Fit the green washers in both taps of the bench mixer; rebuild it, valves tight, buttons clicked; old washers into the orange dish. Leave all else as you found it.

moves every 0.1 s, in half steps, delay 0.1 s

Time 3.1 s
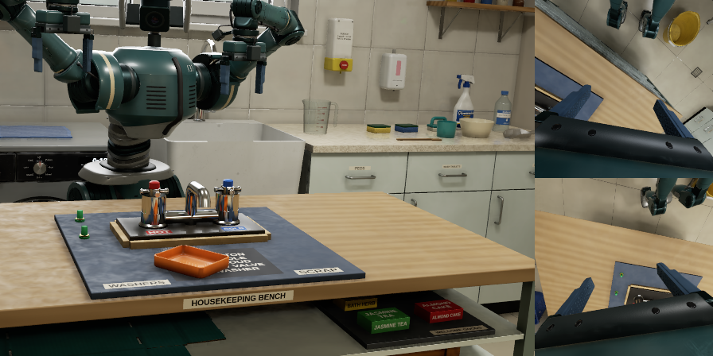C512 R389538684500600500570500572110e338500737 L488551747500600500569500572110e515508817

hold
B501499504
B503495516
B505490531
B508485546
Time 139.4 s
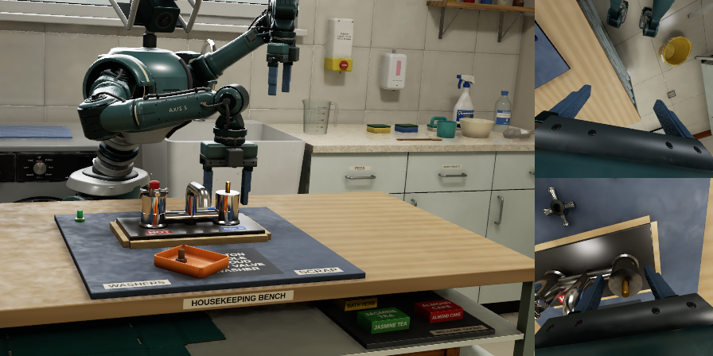C512 R486599644500600500593500538069e415560663 L512551765500600500530500595110e505508838

R500500500500500500460
R500500500500500500460
R500500500500500500460
R497500500500500500490
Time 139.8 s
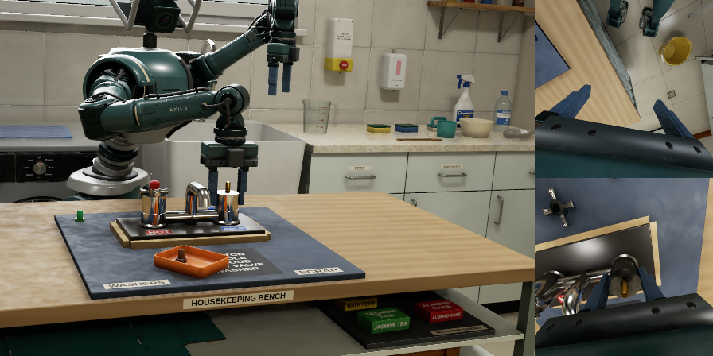C512 R486599644500600500593500538048e415560663 L512551765500600500530500595110e505508838

R497490500500500500490
R497466500500500500490
R499442498
R499430498
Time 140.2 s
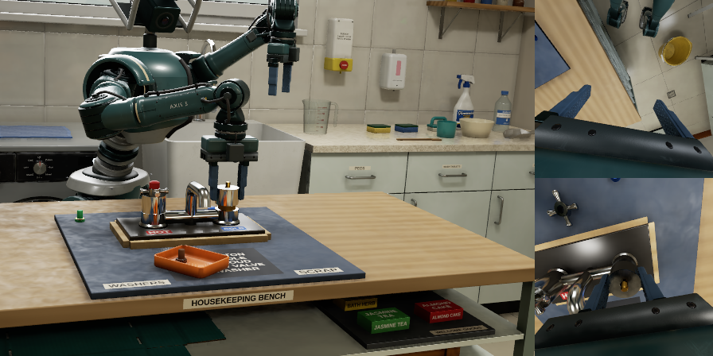C512 R486592644500600500593500538048e416558663 L512551765500600500530500595110e505508838

R500424503
R505418515e523466502 Le500502500
R514430535e517456501 Le500502500
R526470564e510464502
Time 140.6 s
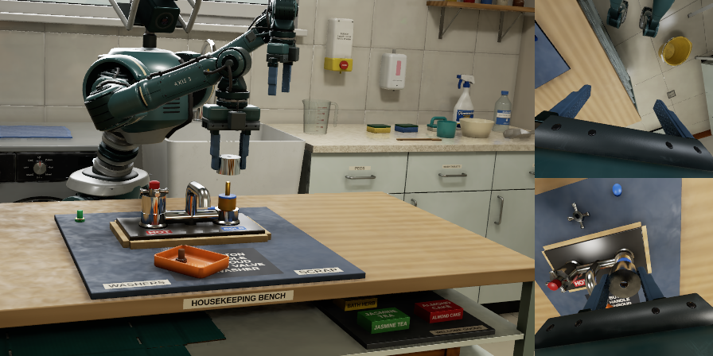C512 R487576648500600500593500538048e420552664 L512551765500600500530500595110e505508838

R534512586e513486502
R537538595e515506503
R536552591e521516503
R532564583
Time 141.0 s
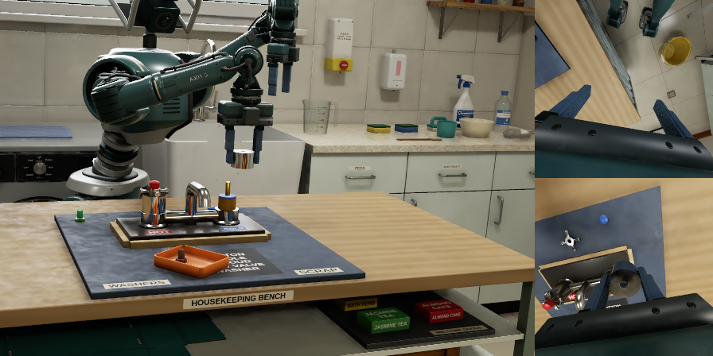C512 R495582667500600500593500538048e423551664 L512551765500600500530500595110e505508838

R526578570
R519592550500500500500
R512596529
R506582513
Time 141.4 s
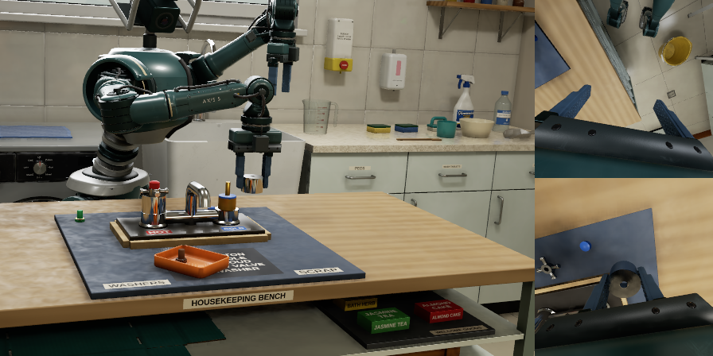C512 R499601679500600500593500538048e426558665 L512551765500600500530500595110e505508838

R501562504
R500542500
R500526500
hold
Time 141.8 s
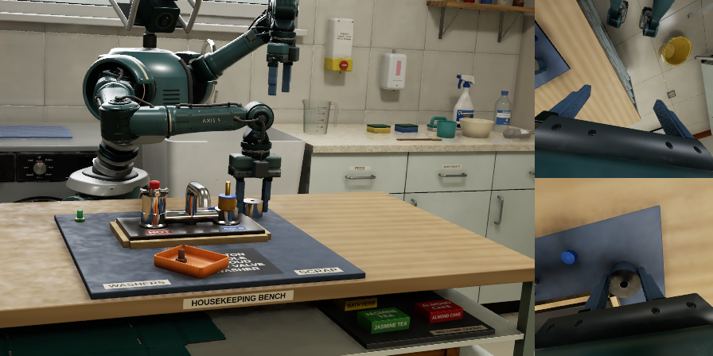C512 R499611679500600500593500538048e425561665 L512551765500600500530500595110e505508838

R500502500
hold
hold
R500502500500500500512
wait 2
